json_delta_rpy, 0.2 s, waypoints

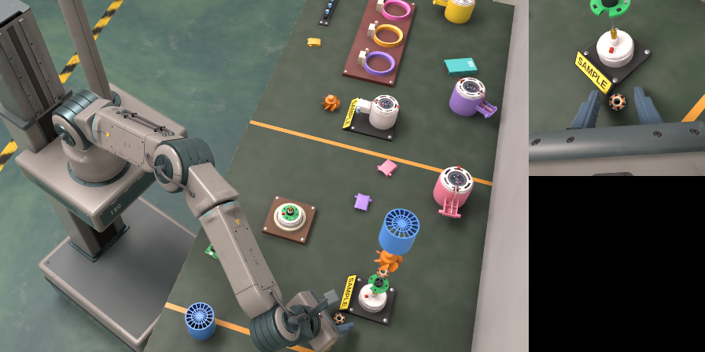R 790 -9 24, 27 67 -69, 93 -38 0, 46. Base. Camera 925 -451 1140, -34 46 -82, 80 60 0

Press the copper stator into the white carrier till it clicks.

{"arm": {"position": {"x": -0.1, "y": 0.0, "z": -7.0}, "rotation": {"roll": -0.1, "pitch": 0.0, "yaw": -0.1}}}
